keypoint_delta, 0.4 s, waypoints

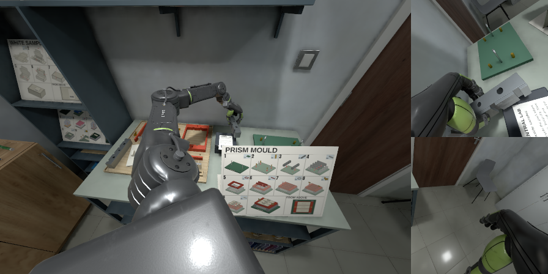R 436 220 -304, 0 100 0, 91 0 42, 96, tips 15 -12 123, 21 106 124, 4 106 125, -13 107 122, -28 104 102. L 162 487 642, -2 100 0, -99 -2 -13, 26, tips 15 -27 124, 24 -67 126, 7 -67 126, -10 -42 56, -22 -42 51. Base. Head 66 43. Camera 1430, 0 69 73, 100 0 0

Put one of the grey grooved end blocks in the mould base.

R499500499501500501501500501t500500500 L500494500514501501485500498t506457479i497523492m499521490r500500500l501501501 B508494491
